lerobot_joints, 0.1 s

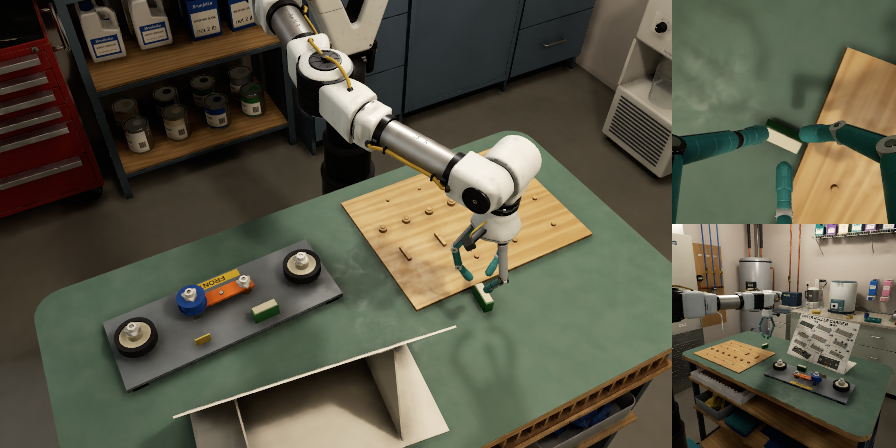R joints 88 12 -90 35 -91 88 34, 722 -80 93, -1 0 -100, -98 20 1, 32, tips 0 -22 200, 19 11 199, -19 11 199. Torso joints 398. Base. Camera 1289 -651 1066, -62 29 -73, 45 89 -2
{"j1.pos": 87.8, "j2.pos": 11.7, "j3.pos": -90.1, "j4.pos": 34.8, "j5.pos": -90.9, "j6.pos": 87.6, "j7.pos": 34.3, "grip.pos": 18, "thumb_x.pos": 0.0, "thumb_y.pos": -22.5, "thumb_z.pos": 199.8, "index_x.pos": 19.4, "index_y.pos": 11.3, "index_z.pos": 199.4, "middle_x.pos": -18.9, "middle_y.pos": 11.1, "middle_z.pos": 199.4, "t1.pos": 398.1, "forward.pos": 0.0, "left.pos": 0.0, "turn_left.pos": 0.0}

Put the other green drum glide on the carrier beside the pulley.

{"j1.pos": 86.2, "j2.pos": 7.6, "j3.pos": -90.3, "j4.pos": 28.8, "j5.pos": -91.3, "j6.pos": 85.4, "j7.pos": 29.5, "grip.pos": 18, "thumb_x.pos": 0.0, "thumb_y.pos": -22.4, "thumb_z.pos": 199.8, "index_x.pos": 18.8, "index_y.pos": 11.0, "index_z.pos": 199.3, "middle_x.pos": -18.2, "middle_y.pos": 11.0, "middle_z.pos": 199.3, "t1.pos": 398.1, "forward.pos": -0.1, "left.pos": -0.3, "turn_left.pos": 0.0}
